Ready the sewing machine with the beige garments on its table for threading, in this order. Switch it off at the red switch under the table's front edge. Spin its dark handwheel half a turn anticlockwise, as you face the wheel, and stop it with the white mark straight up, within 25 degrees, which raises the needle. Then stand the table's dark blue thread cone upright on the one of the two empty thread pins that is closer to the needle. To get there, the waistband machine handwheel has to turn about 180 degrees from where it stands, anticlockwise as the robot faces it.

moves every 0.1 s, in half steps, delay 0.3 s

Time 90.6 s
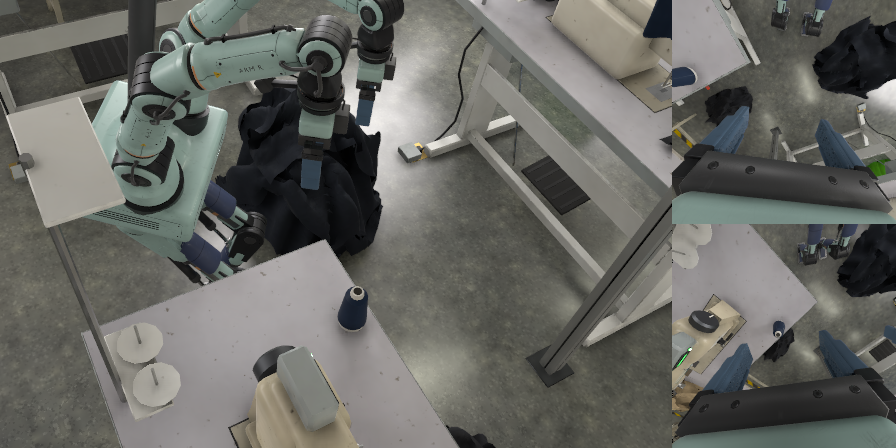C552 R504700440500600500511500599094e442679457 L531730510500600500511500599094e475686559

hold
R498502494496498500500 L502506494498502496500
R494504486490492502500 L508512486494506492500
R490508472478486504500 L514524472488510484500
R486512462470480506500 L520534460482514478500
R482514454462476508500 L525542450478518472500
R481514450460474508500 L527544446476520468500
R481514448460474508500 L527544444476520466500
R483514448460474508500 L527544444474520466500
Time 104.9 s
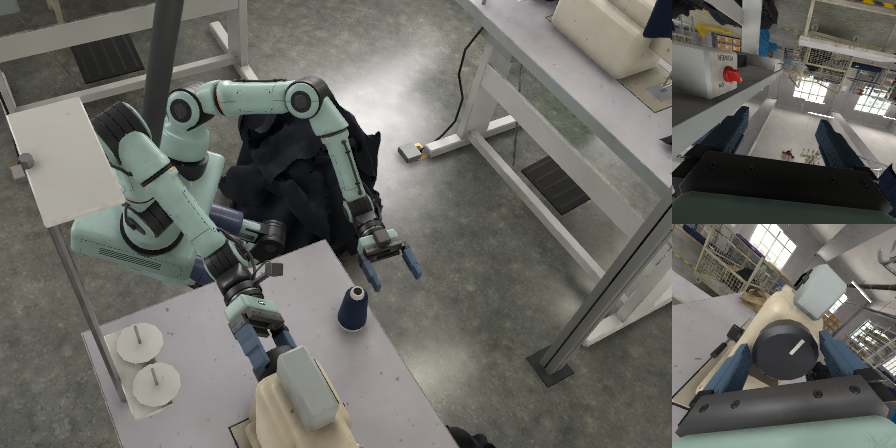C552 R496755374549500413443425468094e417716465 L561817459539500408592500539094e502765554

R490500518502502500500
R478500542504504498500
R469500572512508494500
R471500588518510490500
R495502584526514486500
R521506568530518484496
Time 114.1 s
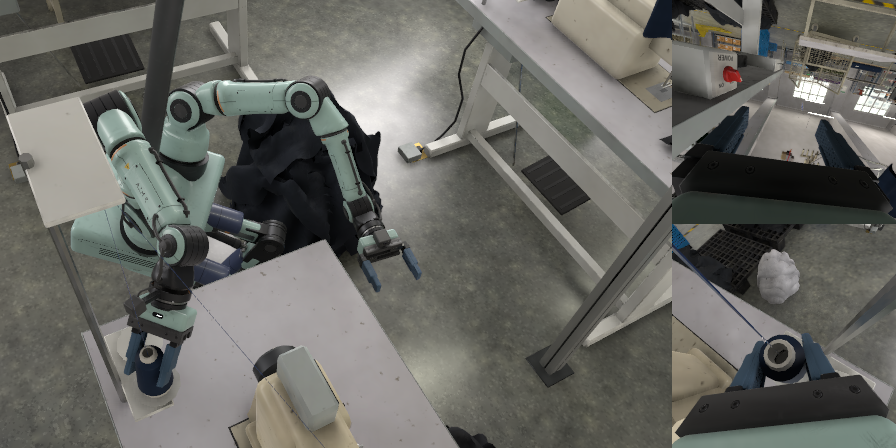C552 R440763370477571433405500532049e412715472 L561817459539500408592500539094e502765554

hold
hold
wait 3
R502494506
R506480516
R510458530
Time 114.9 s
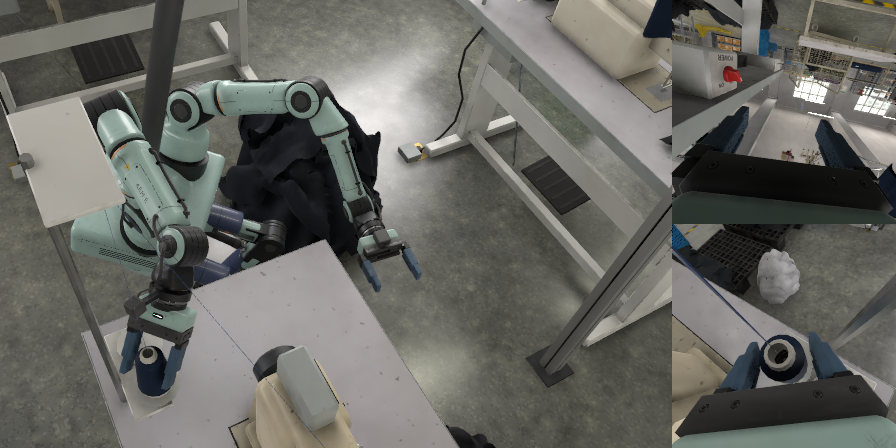C552 R440763370478571433405500532066e412715472 L561817459539500408592500539094e502765554

R516436544
R517420554500500500503
R519410556
R516416548
R514430538
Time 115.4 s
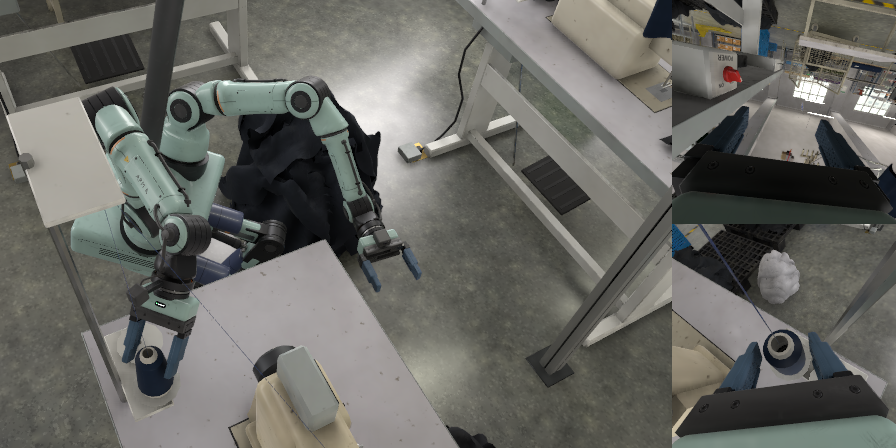C552 R441757374478571433405500532066e411714474 L561817459539500408592500539094e502765554

R508454524
R504476512
hold
hold
hold
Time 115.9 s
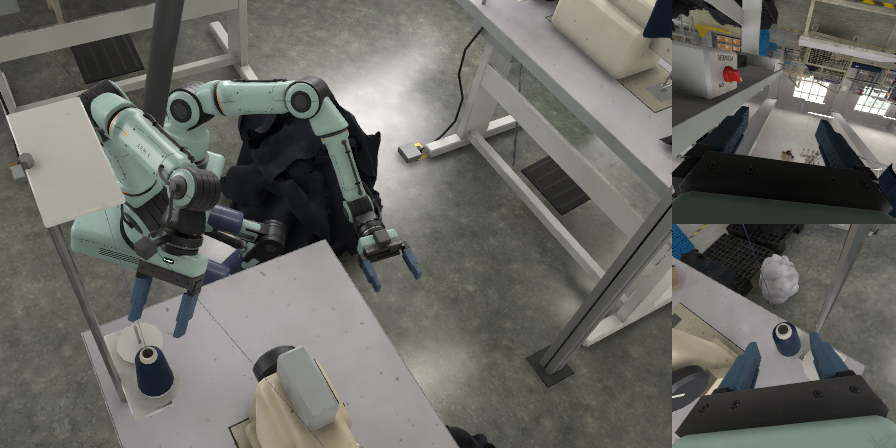C552 R444741383478571433405500532069e408714477 L561817459539500408592500539094e502765554

hold
hold
hold
hold
hold
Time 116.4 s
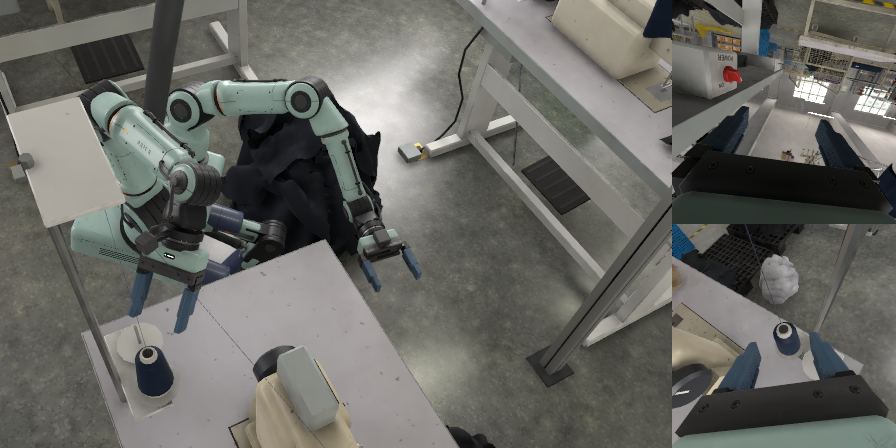C552 R444740384478571433405500532069e408714477 L561817459539500408592500539094e502765554

hold
hold
hold
hold
hold
